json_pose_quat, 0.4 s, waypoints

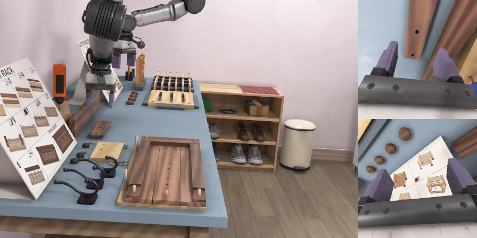R 130 -290 179, 0 0 -100, 50 87 0, 94. L 158 126 102, 0 0 -100, 100 0 0, 63. Base. Camera -96 1657 462, -1 -97 -25, -100 0 6
{"right": {"position": [0.130, -0.290, 0.179], "rotation": [0.002, 0.257, 0.966, 0.000], "gripper": 0.094}, "left": {"position": [0.158, 0.126, 0.102], "rotation": [0.001, 0.708, 0.706, 0.002], "gripper": 0.063}, "base": [0.000, 0.000, 0.000]}

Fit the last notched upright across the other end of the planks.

{"left": {"position": [0.157, 0.127, 0.014]}}
